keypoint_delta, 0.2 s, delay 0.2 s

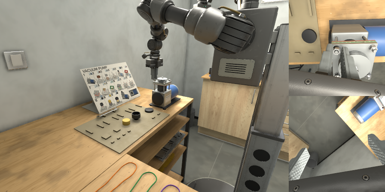R 376 -88 1179, -1 100 0, -91 -1 -41, 110. L 65 242 1040, 0 100 0, 77 0 63, 15. Base. Camera 444, 0 34 94, 100 0 0

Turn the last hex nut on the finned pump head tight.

R500500500 L498500493466501512530501487 B500500500
